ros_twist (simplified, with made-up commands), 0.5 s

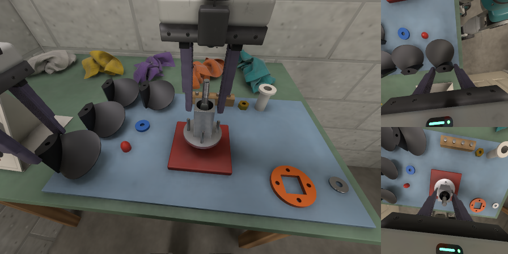R 384 -28 161, 0 0 -100, -10 -100 0, 50. L 333 292 104, 0 0 -100, -100 10 0, 61. Base. Head 0 48. Camera 149 0 355, 67 0 -74, 0 -100 0

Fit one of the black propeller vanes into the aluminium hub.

right_twist: {linear: {x: -0.142, y: -0.080, z: 0.041}, angular: {x: 0.00, y: 0.01, z: -0.02}}
right_gripper: {position: 0.105}
left_twist: {linear: {x: 0.026, y: -0.096, z: 0.180}, angular: {x: -0.01, y: 0.00, z: 0.46}}
left_gripper: {position: 0.051}
cmd_vel: {linear: {x: 0.000, y: 0.000}, angular: {z: 0.000}}
head: {pan: 0.00, tilt: 0.00}
